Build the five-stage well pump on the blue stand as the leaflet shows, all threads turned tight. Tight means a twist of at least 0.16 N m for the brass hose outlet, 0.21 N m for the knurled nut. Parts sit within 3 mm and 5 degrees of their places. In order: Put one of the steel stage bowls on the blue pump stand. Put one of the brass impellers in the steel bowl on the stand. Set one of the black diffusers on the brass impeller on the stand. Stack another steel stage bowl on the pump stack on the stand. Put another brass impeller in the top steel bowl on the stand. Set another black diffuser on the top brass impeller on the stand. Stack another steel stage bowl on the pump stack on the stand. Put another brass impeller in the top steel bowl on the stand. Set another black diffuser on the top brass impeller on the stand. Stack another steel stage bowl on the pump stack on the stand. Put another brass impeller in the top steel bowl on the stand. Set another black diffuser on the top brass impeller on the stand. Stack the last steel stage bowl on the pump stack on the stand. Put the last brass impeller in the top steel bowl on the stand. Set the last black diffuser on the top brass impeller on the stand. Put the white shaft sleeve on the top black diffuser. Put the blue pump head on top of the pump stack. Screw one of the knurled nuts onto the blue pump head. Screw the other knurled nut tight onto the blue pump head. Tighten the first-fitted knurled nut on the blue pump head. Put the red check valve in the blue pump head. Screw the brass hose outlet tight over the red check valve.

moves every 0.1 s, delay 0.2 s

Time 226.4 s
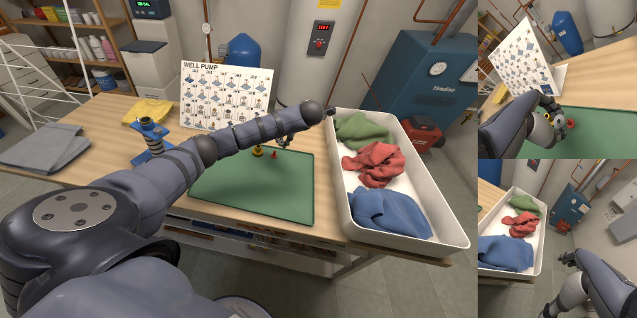C547 R632577275500600500559500580096t515488623i521606624m504606625r487607622l472604602e613510176 L538618384501600500538500408021t515472624i524436626m506436625r491459557l479459552e473588339 E536547

L451475501e456490507
L451476500500499500500r500499499l500500499e452480508
L450476501500498500500e451474506
L450475501499498500500e453473502
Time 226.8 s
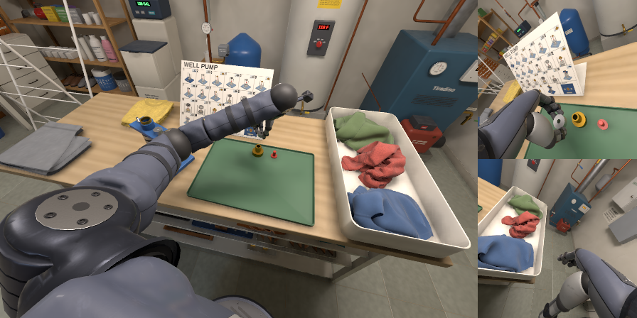C547 R632577275500600500559500580096t515488623i521606624m504606625r487607622l472604602e613510176 L517607384500600500540500408021t515472624i524436626m506436625r490458557l478458552e455585342 E536547

L451476501e455474498
L451476501499499500500e453473494
L450478501499498500500e454475490
L448480501e455479485
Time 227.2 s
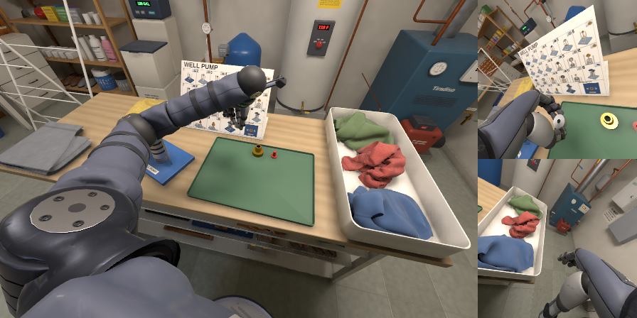C547 R632577275500600500559500580096t515488623i521606624m504606625r487607622l472604602e613510176 L496597385500600500542500409021t515471624i524436626m506436625r490457556l478458551e434575343 E536547

L448482501500498501500e455481481
L447485501
L447487501500499500500
L447489501500498500500
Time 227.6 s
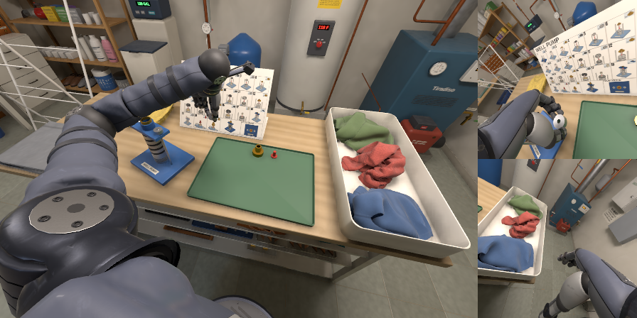C547 R632577275500600500559500580096t515488623i521606624m504606625r487607622l472604602e613510176 L474589385500600500544500410021t515471624i524436626m506436625r490457556l478458551e415565337 E536547

L446491501
L446493500499499500500
L446495500500498500500
L446497501
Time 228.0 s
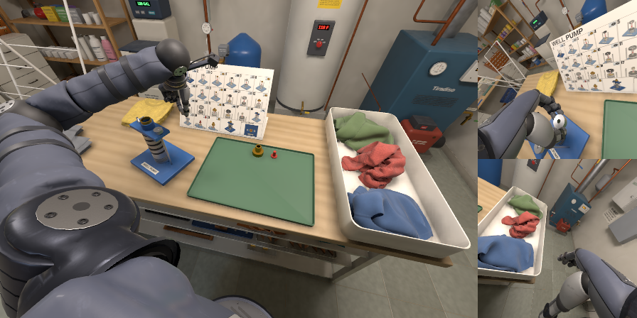C547 R632577275500600500559500580096t515488623i521606624m504606625r487607622l472604602e613510176 L451585386500600500546500411021t515471624i524436626m506436625r490457556l478458551e397555325 E536547

L446498501500498500500
L446498501
L449499501500499500500
L455499500500499500500
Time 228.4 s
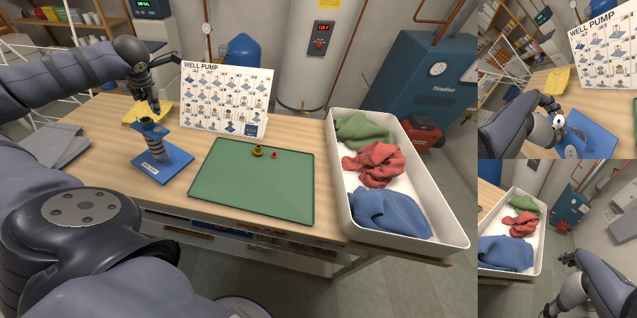C547 R632577275500600500559500580096t515488623i521606624m504606625r487607622l472604602e613510176 L428584387500600500548500412021t515471624i524436626m506436625r490457556l478458551e385541308 E536547

L462500500
L473503500500499500500
L484506501
L493505501
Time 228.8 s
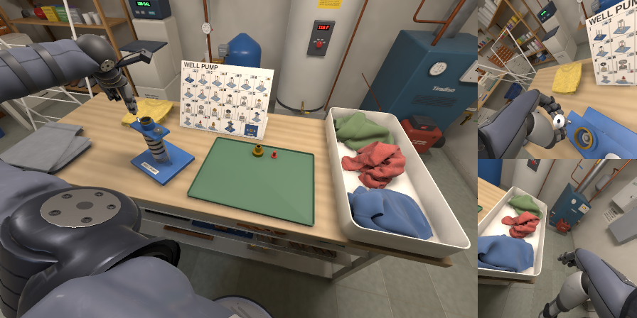C547 R632577275500600500559500580096t515488623i521606624m504606625r487607622l472604602e613510176 L409584387500600499549499413021t515471624i524436626m506436625r490457556l478458551e381534296 E536547

hold
hold
L500499499
hold
hold
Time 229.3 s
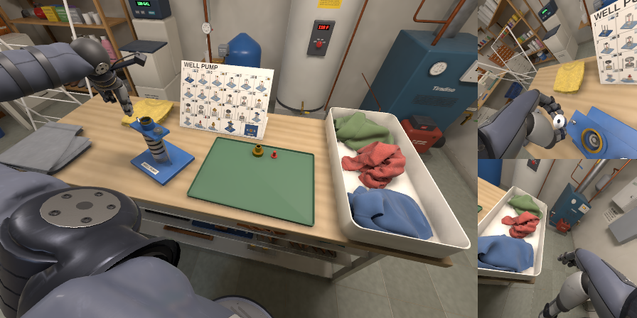C547 R632577275500600500559500580096t515488623i521606624m504606625r487607622l472604602e613510176 L407586387500600499550499413021t515471624i524436626m506436625r490457556l478458551e380533294 E536547

hold
L502500501
L503501502501500500500
L504501502
L505501502
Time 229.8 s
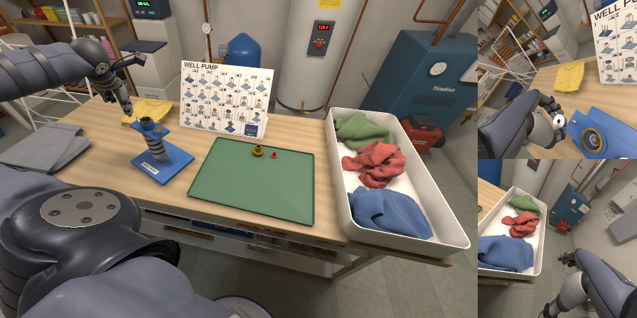C547 R632577275500600500559500580096t515488623i521606624m504606625r487607622l472604602e613510176 L407586387500600499550499413021t515471624i524436626m506436625r490457556l478458551e380533295 E536547

L505501503
L505501503
L504501502
L503503501t500487496i499508497
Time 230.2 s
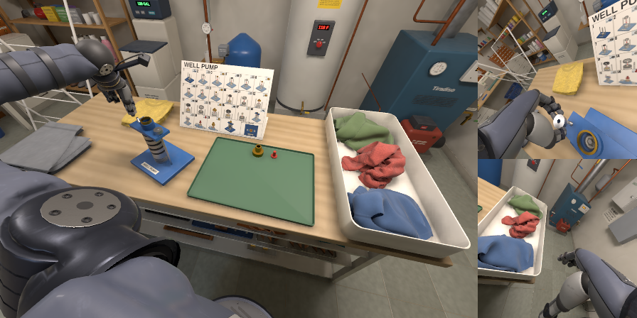C547 R632577275500600500559500580096t515488623i521606624m504606625r487607622l472604602e613510176 L409586388500600500550500413021t515471624i524436626m506436625r490457556l478458551e380534296 E536547

L501505500
L500506500
L500505500
L500505500
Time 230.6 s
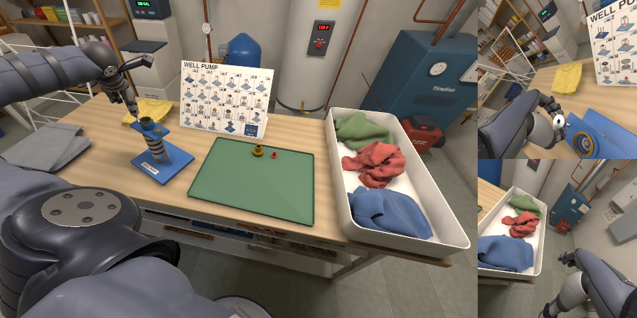C547 R632577275500600500559500580096t515488623i521606624m504606625r487607622l472604602e613510176 L410588389500600500550500413021t514472624i524436625m506436625r490457556l478458551e381534297 E536547

L500505500
L500505500
L500506499
L500506499
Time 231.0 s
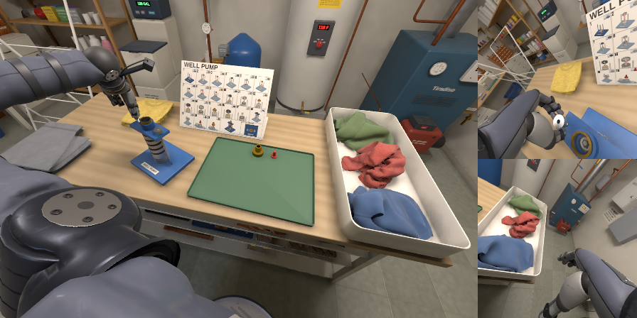C547 R632577275500600500559500580096t515488623i521606624m504606625r487607622l472604602e613510176 L410590389500600500550500413021t513472624i524436625m506436625r490457556l478458551e381534298 E536547

L500506499t503487497m501506498
L500499500
hold
L501499500500500500500
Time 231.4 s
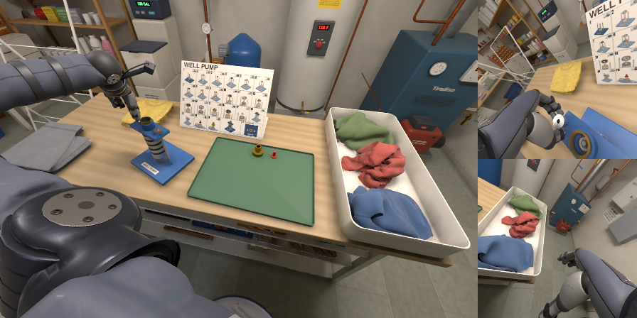C547 R632577275500600500559500580096t515488623i521606624m504606625r487607622l472604602e613510176 L410592389500600501550501413020t514471624i524436625m506436625r490457556l478458551e381534298 E536547

hold
hold
hold
L501500499
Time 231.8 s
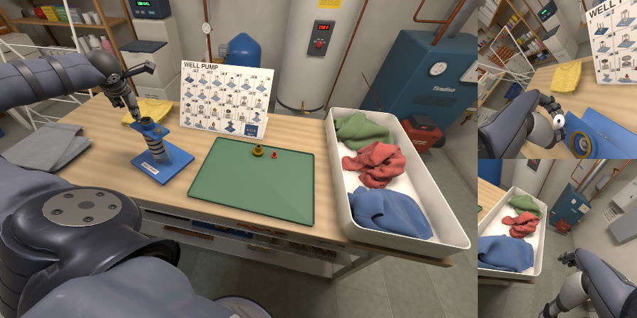C547 R632577275500600500559500580096t515488623i521606624m504606625r487607622l472604602e613510176 L410591389500600500550500413021t515472624i524436625m507436625r490457556l478458551e381534298 E536547

L501502499
L501505499
L501506499
L501506499
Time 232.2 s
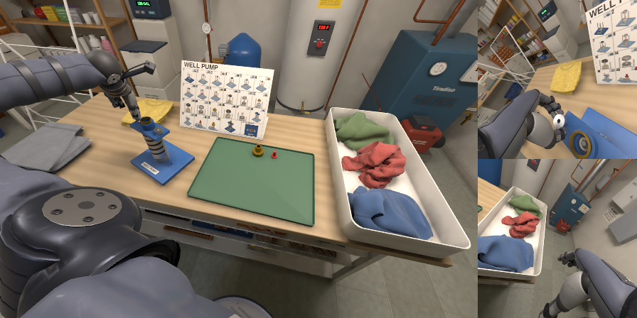C547 R632577275500600500559500580096t515488623i521606624m504606625r487607622l472604602e613510176 L410592389500600500550500413021t515471624i524436625m507436625r490457556l478458551e381534298 E536547

L501506499
hold
Li498509498m499508497
hold
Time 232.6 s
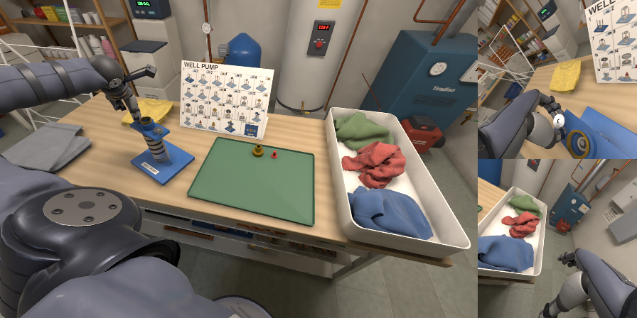C547 R632577275500600500559500580096t515488623i521606624m504606625r487607622l472604602e613510176 L410594389500600500550500413021t515471624i524435625m507435626r490457556l478458551e381534298 E536547

hold
L501500499499502500500t503485496i498511497m500509496
L501499499499507500500t504476492i498515495m500514494
L501499499500518500500t504474491i498516495
L502500499500528500500
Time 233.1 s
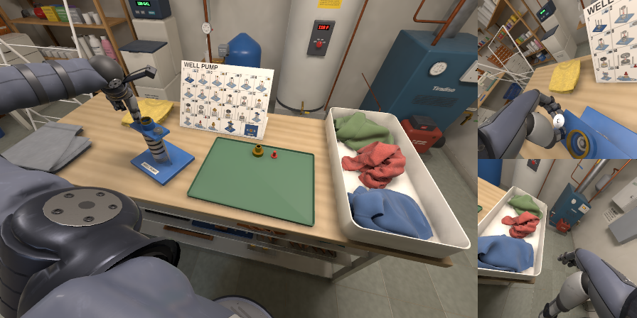C547 R632577275500600500559500580096t515488623i521606624m504606625r487607622l472604602e613510176 L410594389500600500548500412020t515471624i524435625m506436625r490457556l478458551e381534298 E536547

L502499499500533500500
L502499499500535500500i497516494
L502500499500536499500
L502500499500537499500e495515495
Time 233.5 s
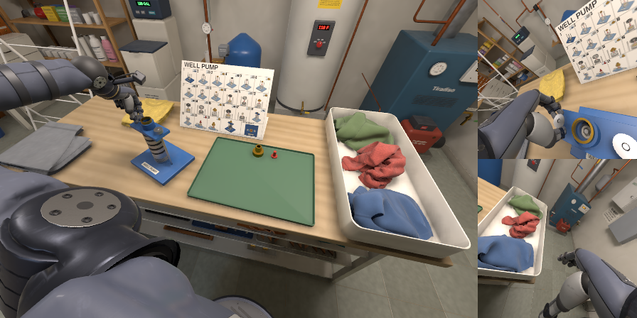C547 R632577275500600500559500580096t515488623i521606624m504606625r487607622l472604602e613510176 L410594389499600500509500400019t515470624i524436625m507436625r490457556l478458551e380532293 E536547

L502499499501538500500
L502499499500537500500
L502499499500526499500
hold
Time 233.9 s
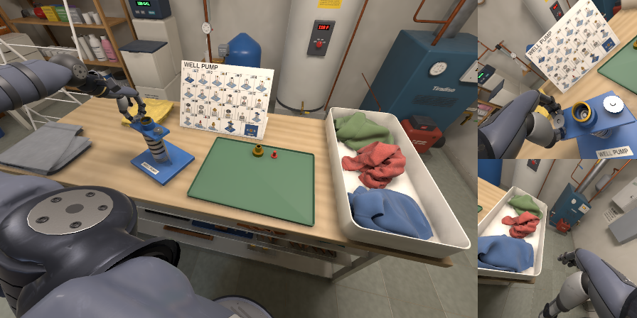C547 R632577275500600500559500580096t515488623i521606624m504606625r487607622l472604602e613510176 L410594389500600500463500407019t514471624i524436625m507436625r490457556l478458551e378537291 E536547

hold
hold
L502499503t503483495i498509497m499508497
L501499508t500497500i500502500m500501500
